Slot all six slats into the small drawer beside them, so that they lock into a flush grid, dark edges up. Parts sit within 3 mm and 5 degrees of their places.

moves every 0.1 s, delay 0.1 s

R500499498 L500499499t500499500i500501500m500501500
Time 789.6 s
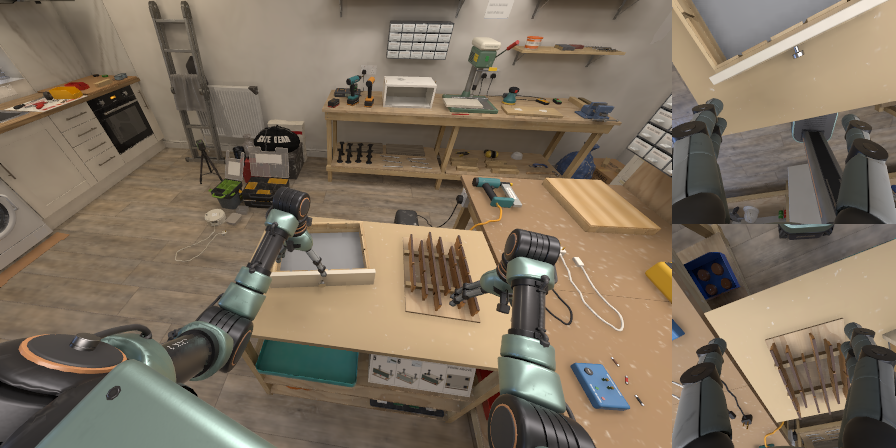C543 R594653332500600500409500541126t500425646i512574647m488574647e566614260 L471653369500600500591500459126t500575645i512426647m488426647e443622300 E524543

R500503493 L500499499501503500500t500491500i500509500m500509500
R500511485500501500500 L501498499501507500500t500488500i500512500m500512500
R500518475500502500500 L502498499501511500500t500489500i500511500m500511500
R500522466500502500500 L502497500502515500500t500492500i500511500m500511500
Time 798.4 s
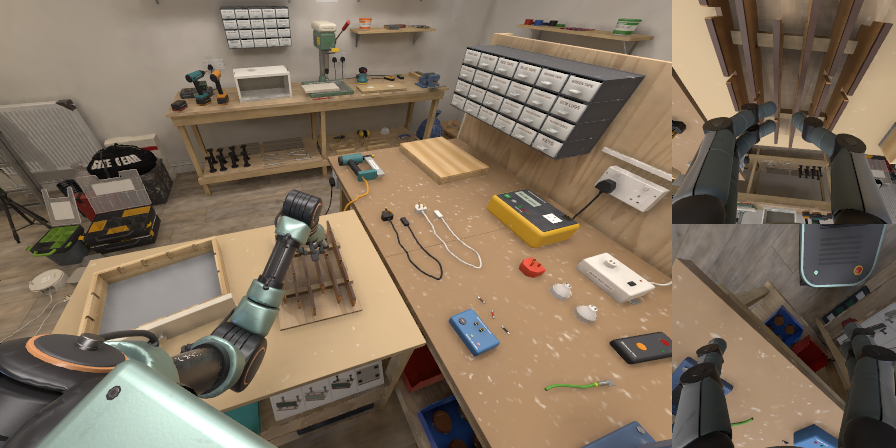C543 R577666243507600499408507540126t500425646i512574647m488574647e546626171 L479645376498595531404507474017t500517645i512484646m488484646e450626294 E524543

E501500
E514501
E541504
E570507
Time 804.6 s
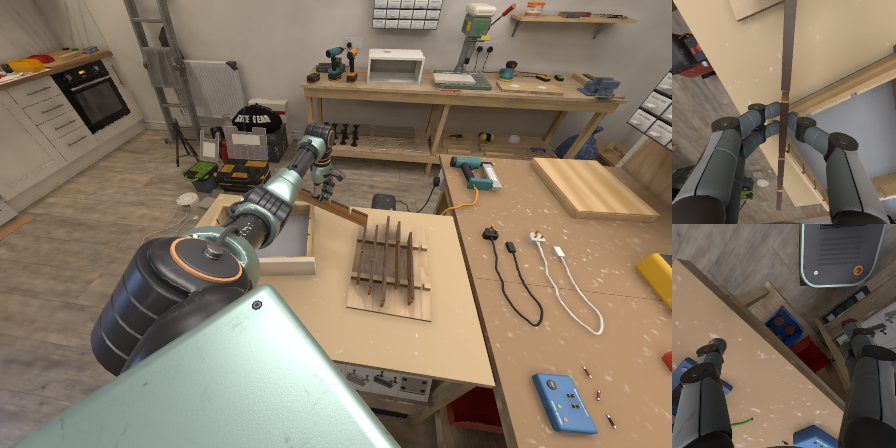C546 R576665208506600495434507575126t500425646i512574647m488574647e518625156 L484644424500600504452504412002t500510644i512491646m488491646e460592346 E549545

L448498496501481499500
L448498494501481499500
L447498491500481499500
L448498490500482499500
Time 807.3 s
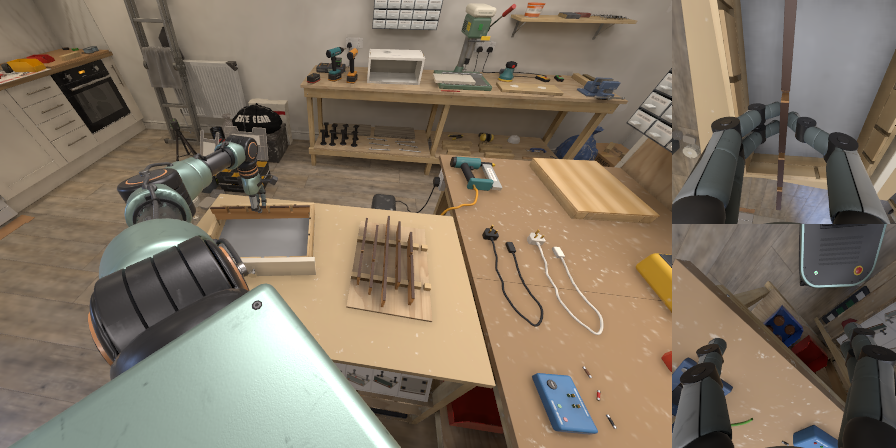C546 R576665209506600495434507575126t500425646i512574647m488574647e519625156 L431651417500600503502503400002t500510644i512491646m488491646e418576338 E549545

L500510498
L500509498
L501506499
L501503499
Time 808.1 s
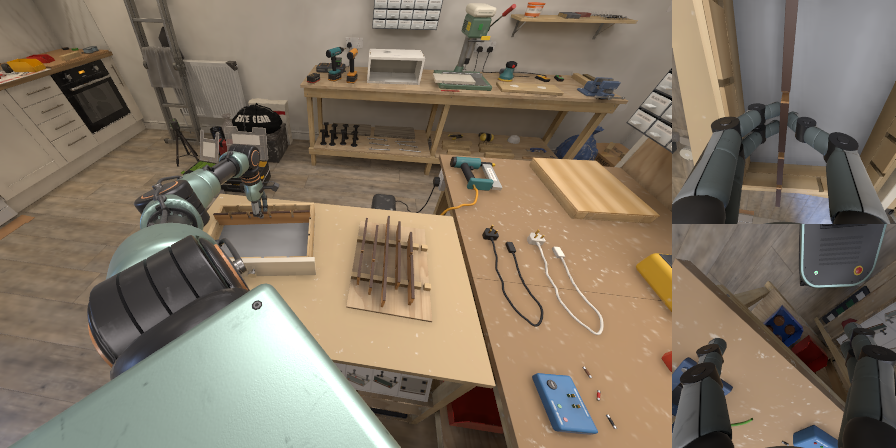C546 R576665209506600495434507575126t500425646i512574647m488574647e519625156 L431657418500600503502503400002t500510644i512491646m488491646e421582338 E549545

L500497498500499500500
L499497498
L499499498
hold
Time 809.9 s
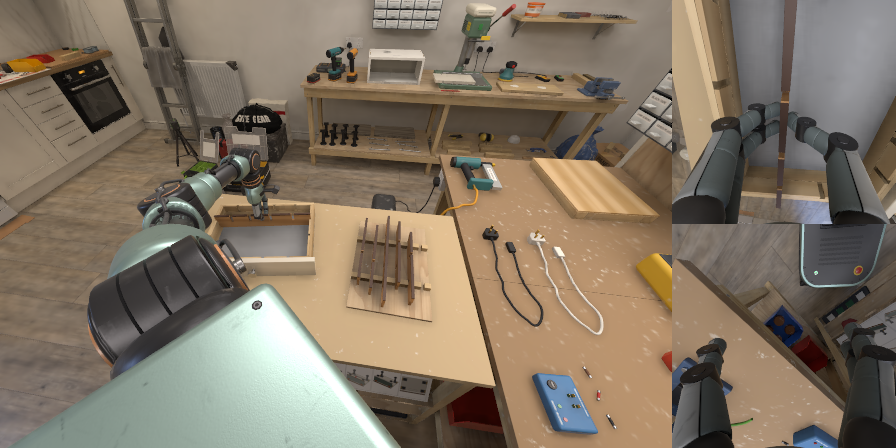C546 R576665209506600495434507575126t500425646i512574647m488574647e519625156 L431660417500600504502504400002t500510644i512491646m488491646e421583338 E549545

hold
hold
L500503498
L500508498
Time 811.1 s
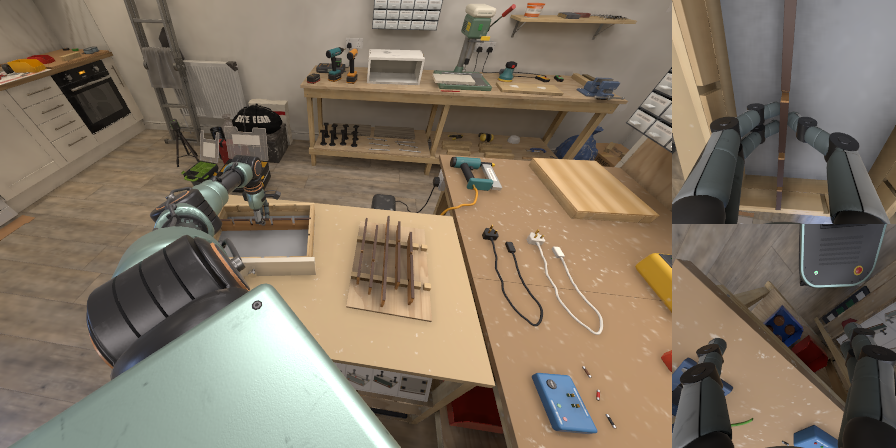C546 R576665209506600495434507575126t500425646i512574647m488574647e518625156 L430665418500600504502504400005t500511645i512489646m488489647e425588339 E549545

L500484499t500504500i500496500m500496500
L502472498500499500500
L512467495500496500500
L525469491500492500500i500498500m500498500
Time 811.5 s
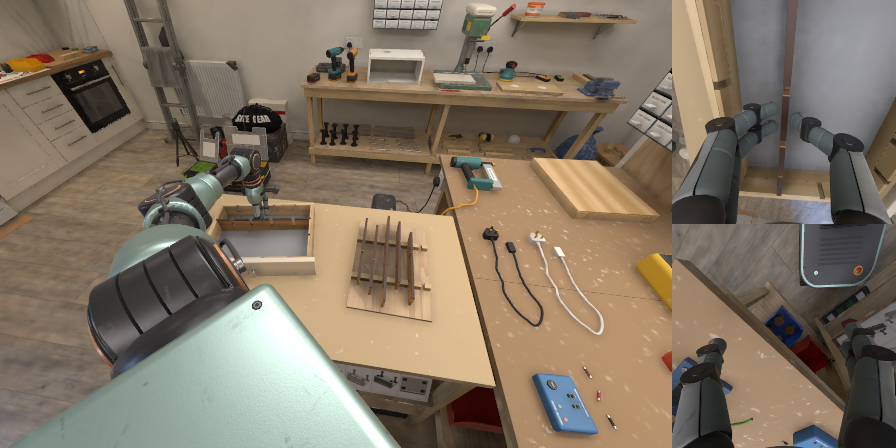C546 R576665209506600495434507575126t500425646i512574647m488574647e519625156 L431658417500600504504504400013t500515645i512485646m488486647e422584338 E549545

L539480487500488500500t500501500
L549491484499484499500t500502500
L553497483499482499500m500499500
L553499484500481499500
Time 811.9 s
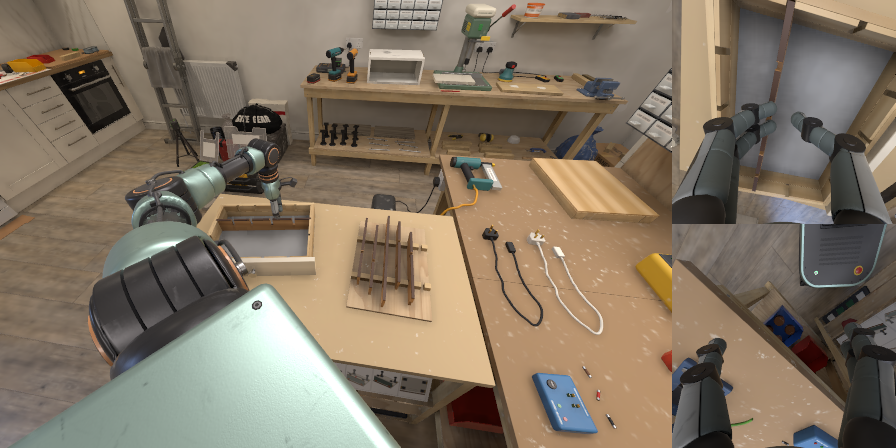C546 R576665209506600495434507575126t500425646i512574647m488574647e519625156 L449651412499600503523503403016t500517645i512484646m488484647e418579338 E549545

L554499483500480499500
L553499483500480499500
L554499483500480499500
L553499484499481499500
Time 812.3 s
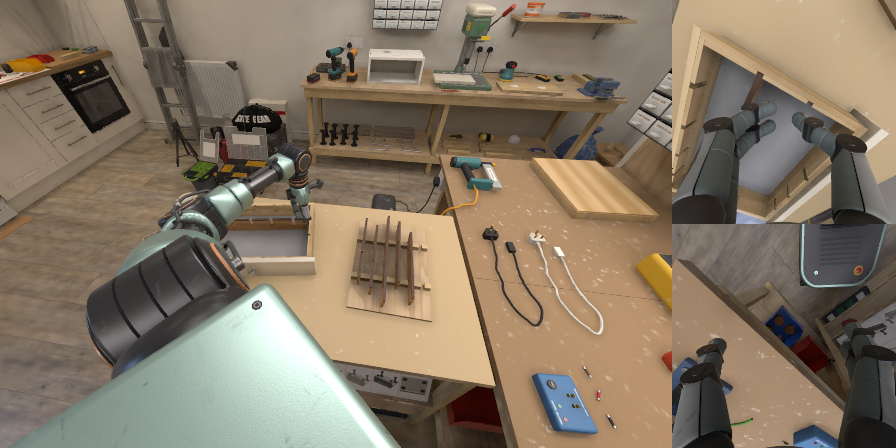C546 R576665209506600495434507575126t500425646i512574647m488574647e519625156 L473651405499600503550503414017t500518645i512484646m488484647e427592337 E549545

L554498483499481499500
L552499483500481500500
L553499483500480500500
L553498483500480499500
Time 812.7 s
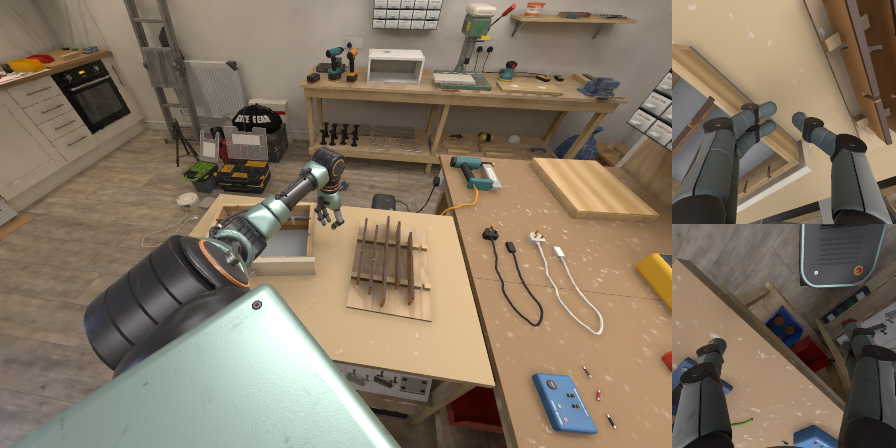C546 R576665209506600495434507575126t500425646i512574647m488574647e518625156 L496651398499600502574502432017t500518645i512484646m488484647e445604336 E549545

L552498483499481499500
L553499483499481500500
L553499484500481500500
L553499483500481499500
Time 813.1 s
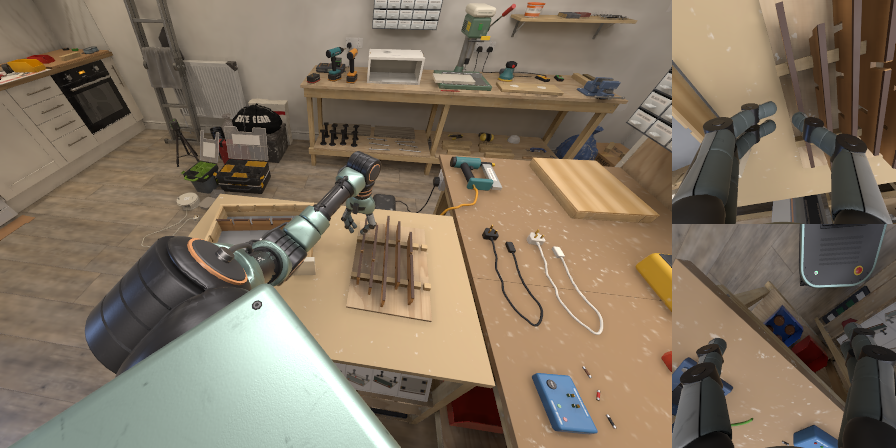C546 R576665209506600495434507575126t500425646i512574647m488574647e518625156 L519651392500600501590501457017t500518645i512484646m488484647e467611333 E549545

L553499483499483499500
L551500484500486500500
L543502486500491500500
L533505489500495499500
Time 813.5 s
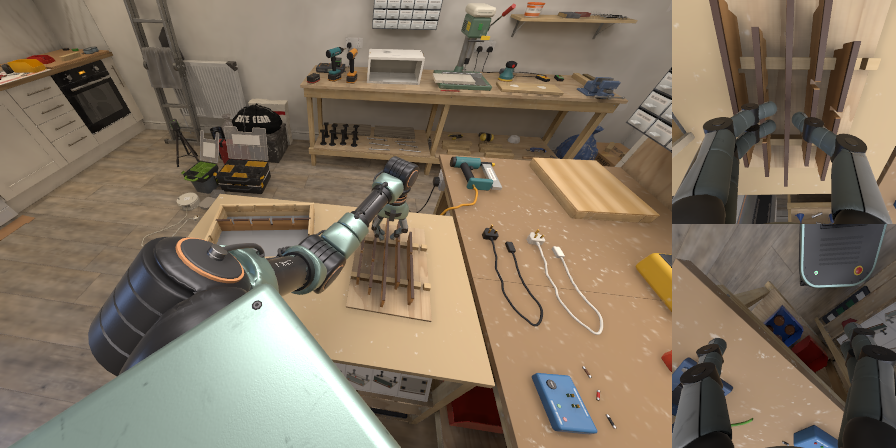C546 R576665209506600495434507575126t500425646i512574647m488574647e518625156 L542651385500600500598500479017t500518645i512484646m488484647e488610328 E549545

L522510493
L511512496
L504508498
hold
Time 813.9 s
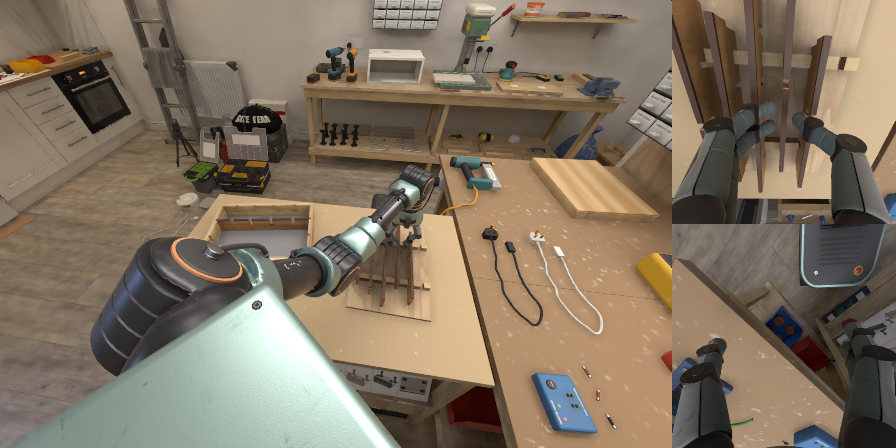C546 R576665209506600496434507575126t500425646i512574647m488574647e518625156 L550656382500600500598500482017t500518645i512484646m488484647e496608325 E549545

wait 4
L499499500
hold
hold
hold
L499508499
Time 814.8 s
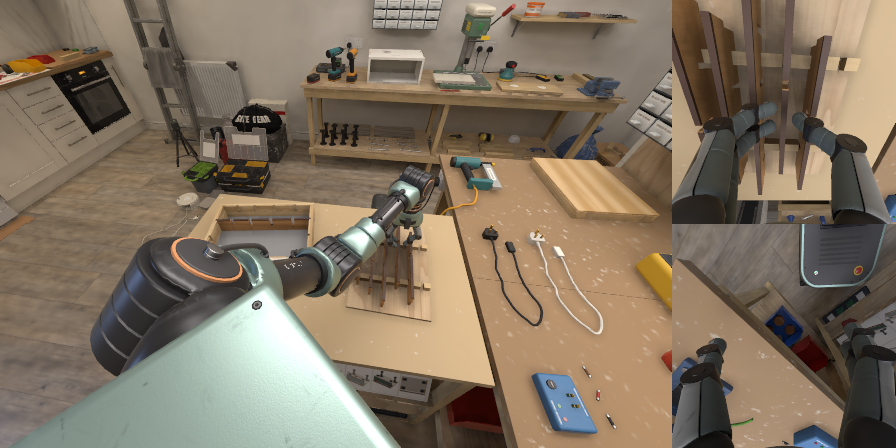C546 R576665209506600495434507575126t500425646i512574647m488574647e518625156 L550656383501600500598499482017t500518645i512484646m488484647e496608325 E549545

L500517499500500501500t500497500i500504500m500504500
L500519498m500505500
L500515499t500496500i500505500m500505500
L499509499t500496501i500505500m500505500
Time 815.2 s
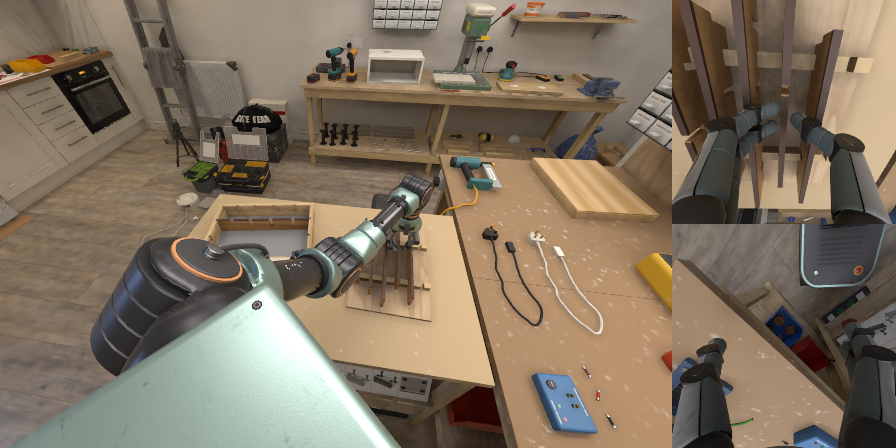C546 R576665209506600495434507575126t500425646i512574647m488574647e518625156 L550663382500600500598500482011t500515645i512487646m488487647e497608324 E549545

Li500505500m500505500
Lt500496500i500505500m500505500
Lt500499499i500501499m500501499
Lt500491496i500506497m500506497
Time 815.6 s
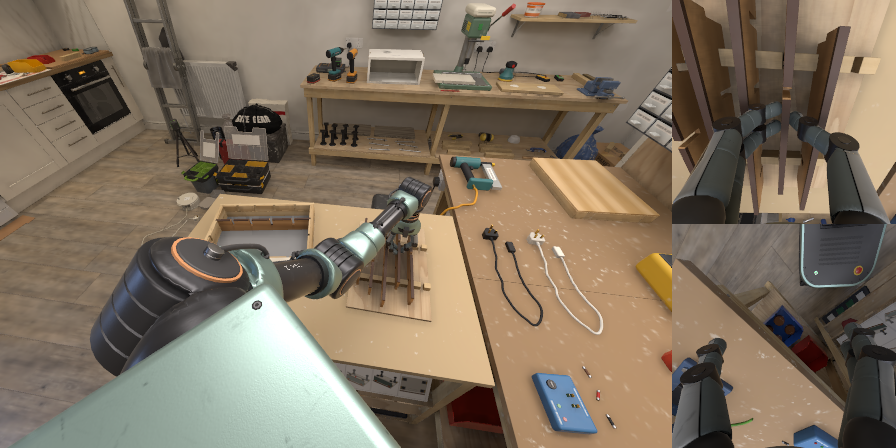C546 R576665209506600496434507575126t500425646i512574647m488574647e518625156 L550665382500600500598500482005t500513646i512490647m488490647e497608324 E549545

L499497499t500483491i500512494m500512494
L499486499t500478488i500516492m500516492
L499474499m500516492
L499464500t500480490
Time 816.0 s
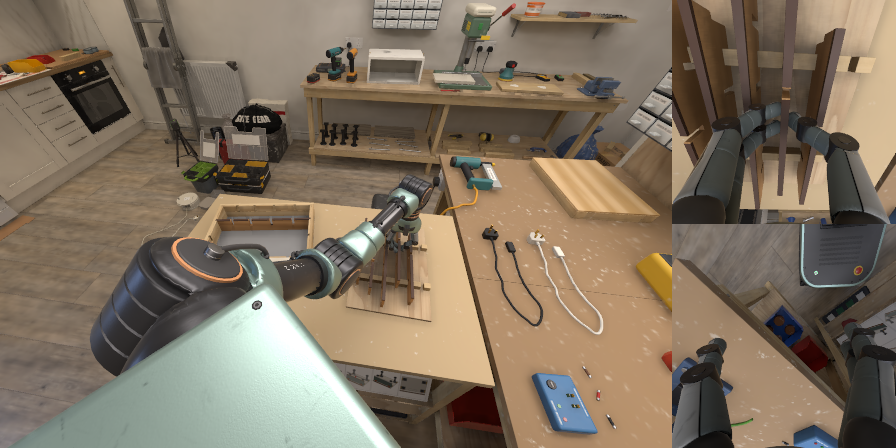C546 R576665208506600495434507575126t500425646i512574647m488574647e518625156 L550661382500600500598500482002t500511644i512491646m488491646e496609324 E549545

L497459500500502500500i500516493
L486465502500511500500
L473474506500522500500
L462486509500531500500
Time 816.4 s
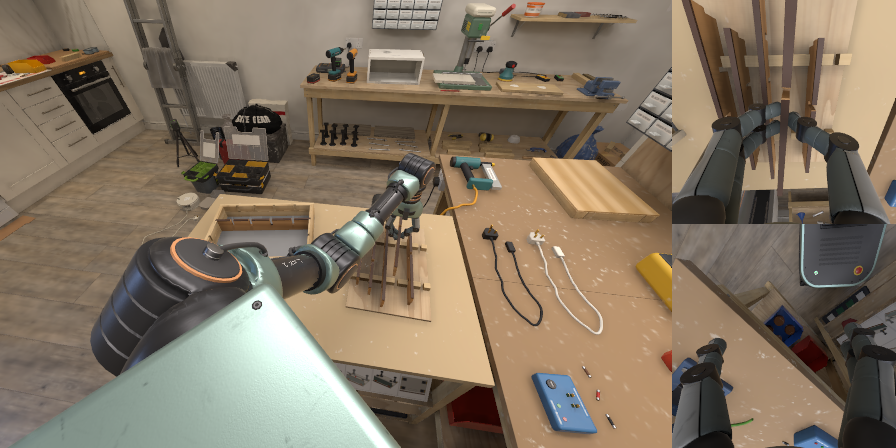C546 R576665209506600496434507575126t500425646i512574647m488574647e517625156 L546646383500600500595500470002t500510645i512491646m488491646e494607326 E549545

L457493510500537499500
L457498510500540499500
L460499509500541500500
L462499508501540500500
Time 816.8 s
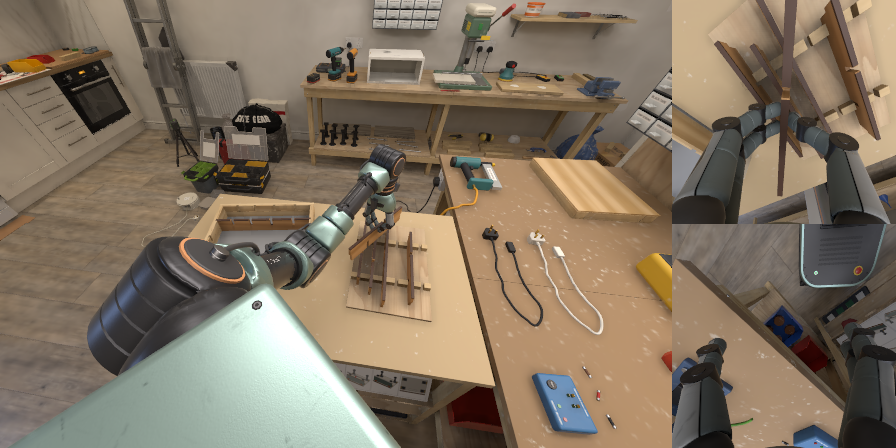C546 R576665208506600495434507575126t500425646i512574647m488574647e518625156 L529644388501600501565500424002t500510645i512491646m488491646e480610331 E549545

L462498508501539500500
L461498509500540500500
L462499509500540499500
L461499508501540499500
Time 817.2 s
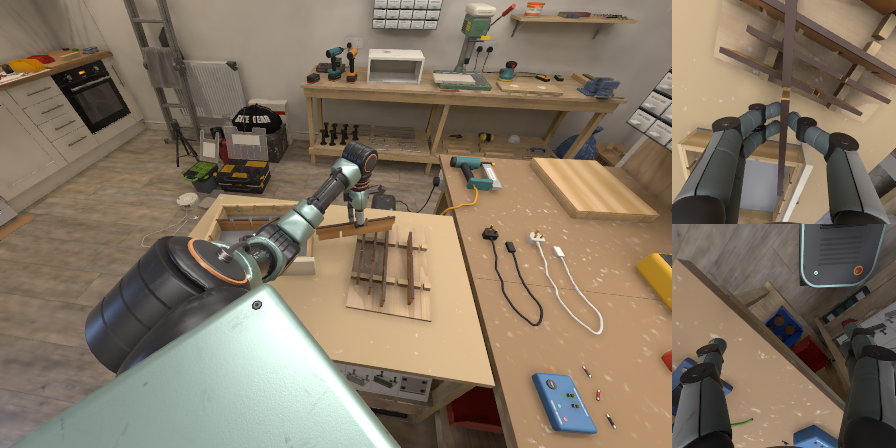C546 R576665209506600496434507575126t500425646i512574647m488574647e518625156 L512644392502600500510500401002t500510645i512491646m488491646e463609334 E549545

L462499508501539500500
L461498508501540500500
L463498508501540499500
L462498509501541500500
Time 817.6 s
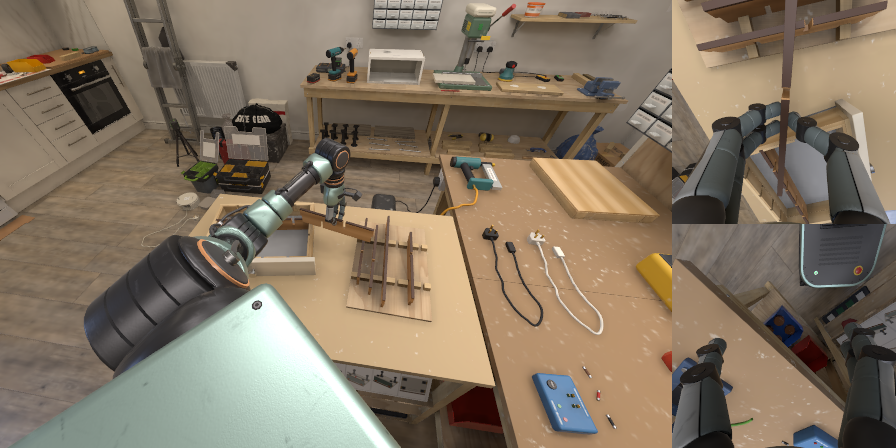C546 R576665209506600495434507575126t500425646i512574647m488574647e518625156 L496644396503600500453502412002t500510645i512491646m488491646e445603337 E549545

L461499509501540500500
L461499508501540500500
L462498508502540499500
L460498508502537499500
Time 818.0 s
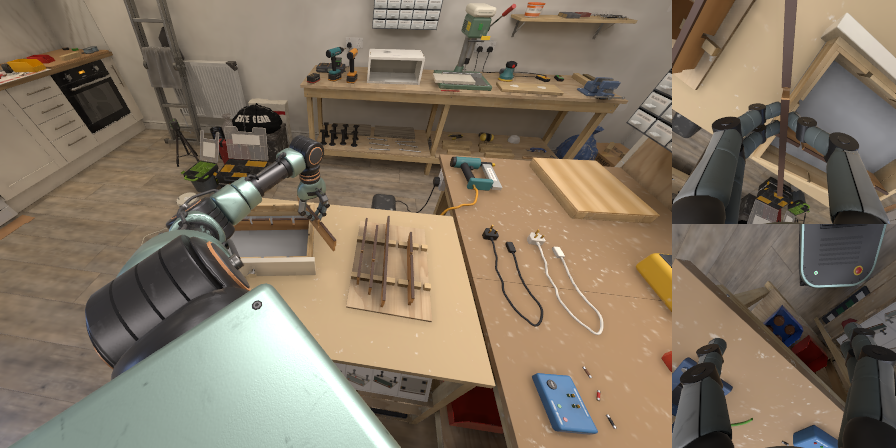C546 R576665209506600495434507575126t500425646i512574647m488574647e518625156 L479644401504600500411503455002t500510645i512491646m488491646e430593338 E549545

L457499509501533500500
L463502508501522500500
L470505506501513500500
L481509503
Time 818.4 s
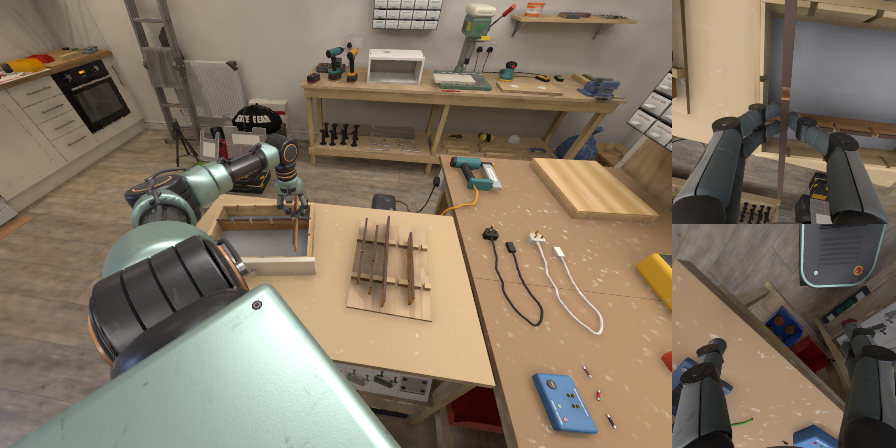C546 R576665209506600495434507575126t500425646i512574647m488574647e519625156 L462645405504600500400504495002t500510645i512491646m488491646e418578338 E549545

L491512501
L497508499500500500500
Lt500481490i500517491
hold
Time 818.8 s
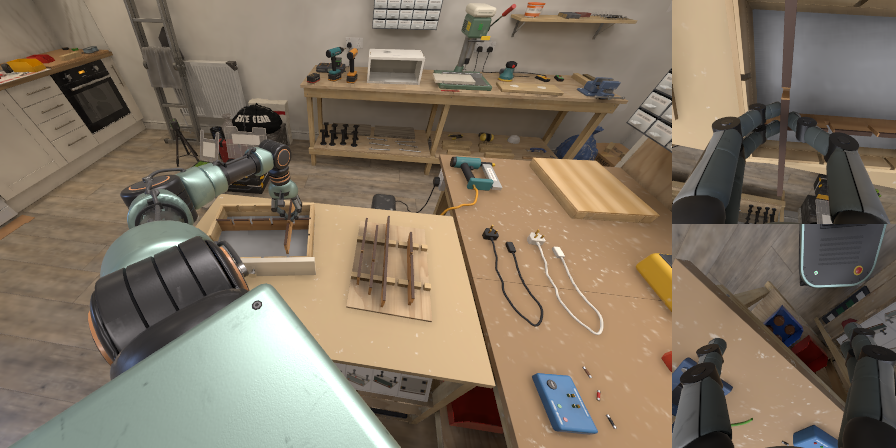C546 R576665209506600495434507575126t500425646i512574647m488574647e519625156 L458649406504600500400504498002t500510645i512491646m488491646e417578337 E549545

L500498499
hold
hold
hold
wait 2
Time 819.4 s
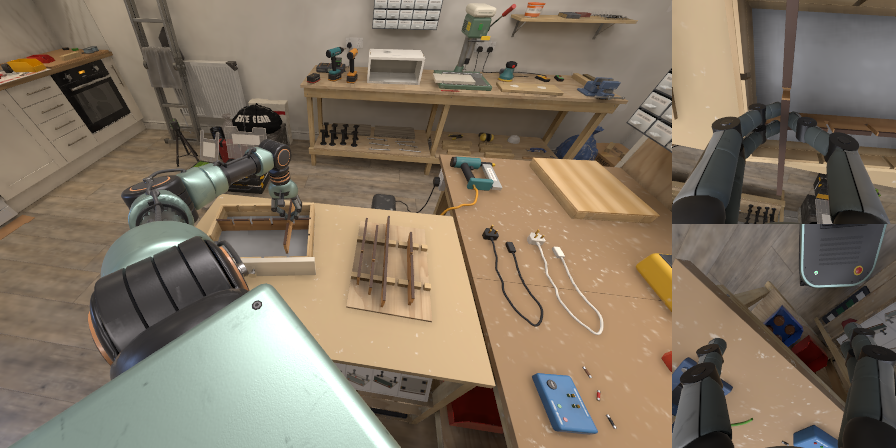C546 R576665209506600495434507575126t500425646i512574647m488574647e519625156 L458649406504600500400504498002t500510645i512491646m488491646e417578337 E549545

L501498497
hold
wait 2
L500500499
L500502499
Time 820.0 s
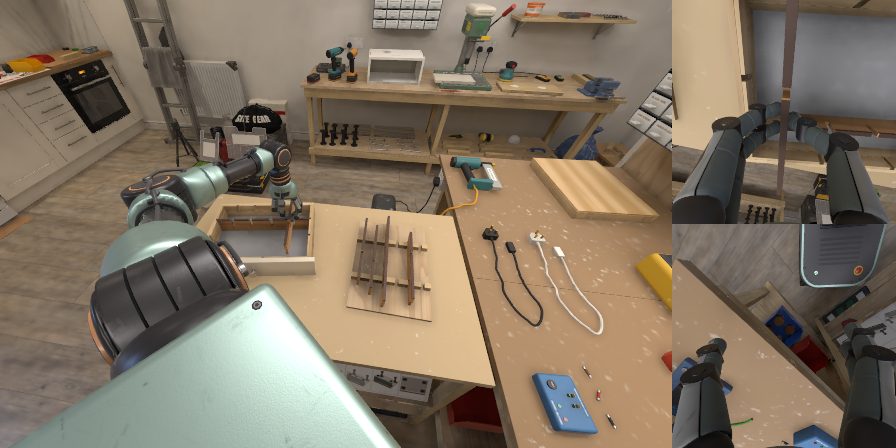C546 R576665209506600495434507575126t500425646i512574647m488574647e519625156 L459649406504600500400504497002t500510645i512491646m488491646e417578337 E549545

L500505498
L500507498
L500510499
L500511499
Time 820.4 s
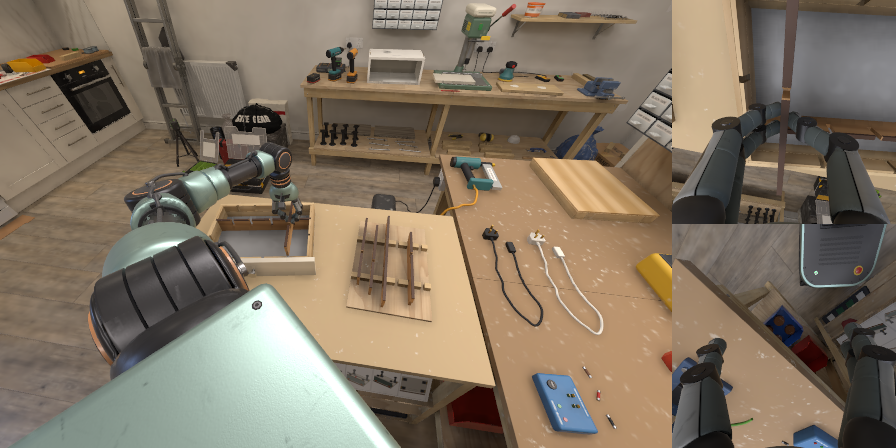C546 R576665209506600495434507575126t500425646i512574647m488574647e519625156 L459652406504600500400504498002t500510645i512491646m488491646e418581337 E549545

L500509498
L500506498
hold
L500500499
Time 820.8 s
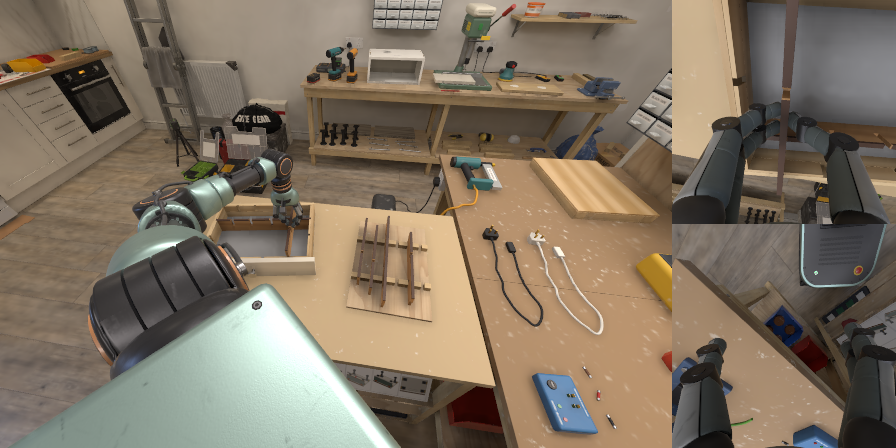C546 R576665209506600495434507575126t500425646i512574647m488574647e519625156 L459657405504600500400504497002t500510645i512491646m488491646e419585336 E549545

hold
hold
hold
L500499498
L500501498
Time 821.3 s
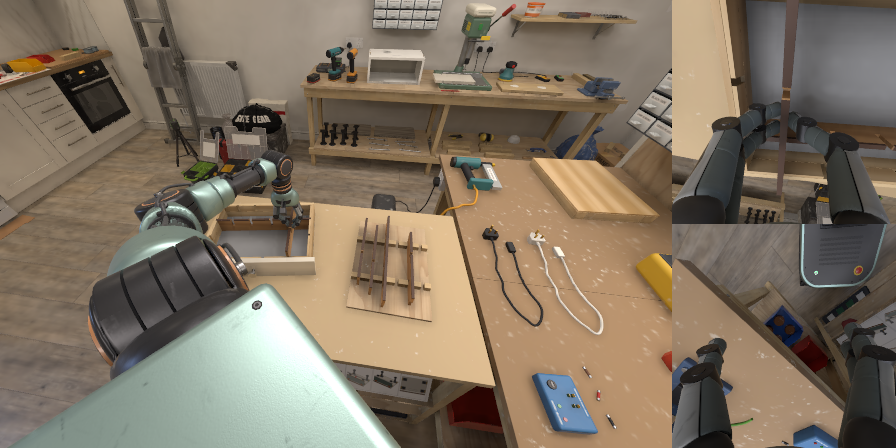C546 R576665209506600495434507575126t500425646i512574647m488574647e519625156 L459657406504600500400504497002t500510645i512491646m488491646e420585336 E549545

L500502499
L500503499
L500503498
L500502498
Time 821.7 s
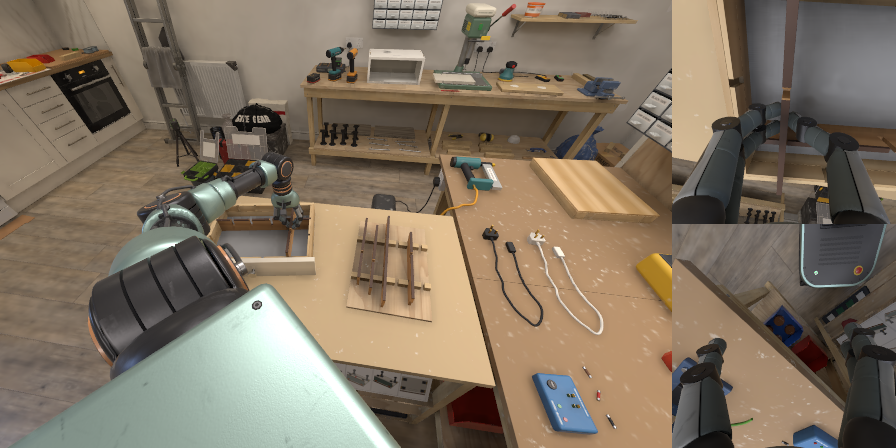C546 R576665209506600495434507575126t500425646i512574647m488574647e519625156 L459659406504600500400504497002t500510645i512491646m488491646e420587336 E549545

L500501499
hold
L500499498
hold
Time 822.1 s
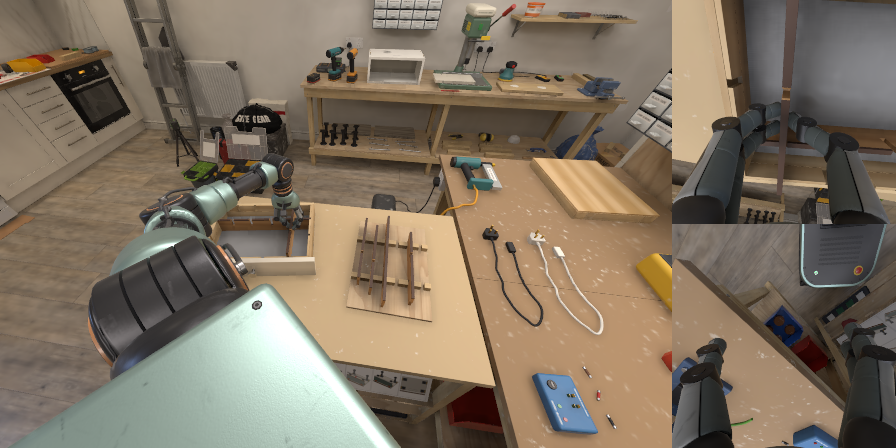C546 R576665209506600495434507575126t500425646i512574647m488574647e519625156 L459660406504600500400504497002t500510645i512491646m488491646e421588336 E549545

hold
L500503499
L500508498
L500510498
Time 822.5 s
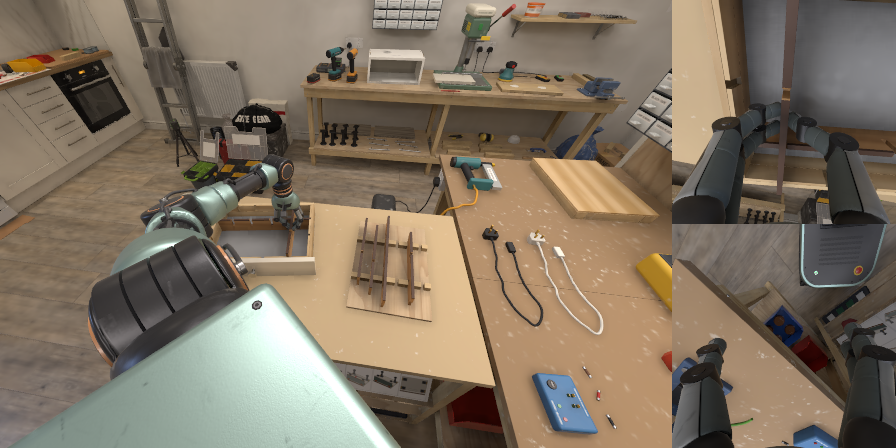C546 R576665209506600495434507575126t500425646i512574647m488574647e519625156 L459661406504600500400504497002t500510645i512491646m488491646e421588336 E549545

L500510497
L500508498
L500505498t500486493i500512494m500513494
Lt500495498i500504498m500504498
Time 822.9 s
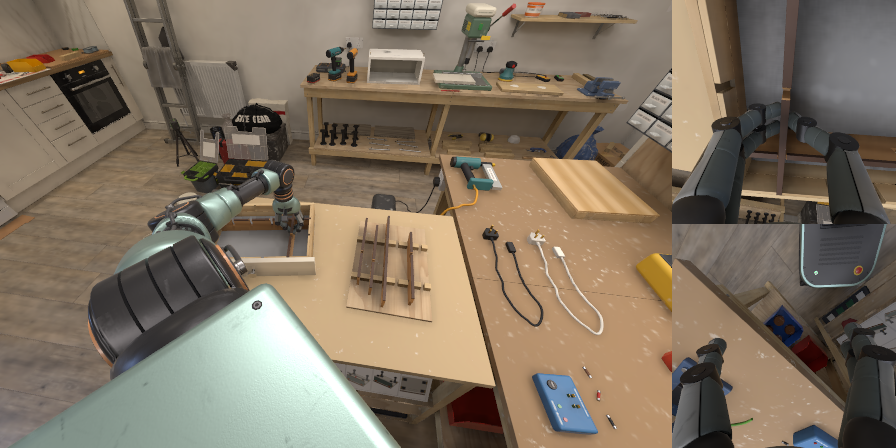C546 R576665209506600495434507575126t500425646i512574647m488574647e519625156 L459665406504600500400504497002t500510645i512491646m488491646e423592335 E549545

L500499498t500501500i500499500m500499500
L500498499t500502500i500498500m500498500
L500496499t500503500i500497500m500497500
L500485499t500504500i500497500m500496500
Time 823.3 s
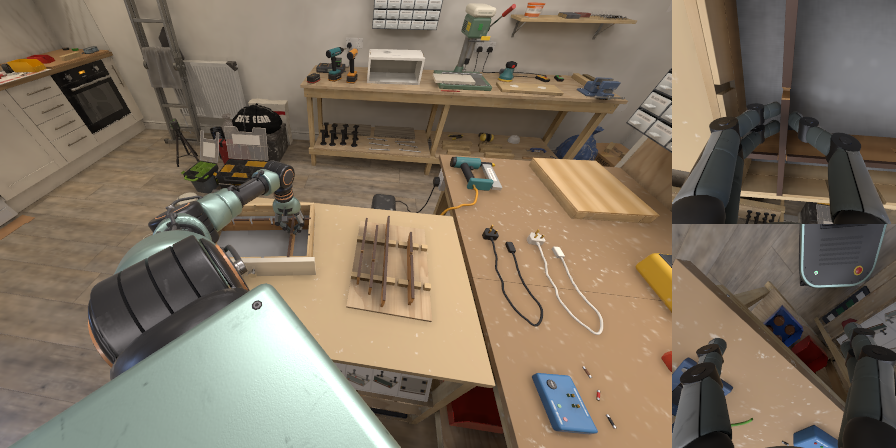C546 R576665209506600495434507575126t500425646i512574647m488574647e518625156 L459665406504600500400504497007t500513645i512489646m488489646e423592335 E549545

L501473498500499500500m500497500
L510468494501491500500i500497500m500497500
L521469490500481500500i500497500m500497500
L533480487500470499500t500501500
